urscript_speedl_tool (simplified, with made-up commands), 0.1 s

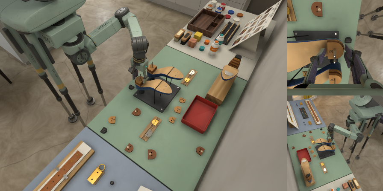R -23 795 690, 0 100 0, -81 0 58, 56. Base. Camera 1732, 0 82 58, 100 0 0

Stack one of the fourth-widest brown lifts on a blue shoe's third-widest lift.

speedl(in_tool([0.006, 0.008, -0.029, 0.00, 0.00, 0.00]), a=5)
rq_move(125)
set_base([0.000, 0.000, 0.00])
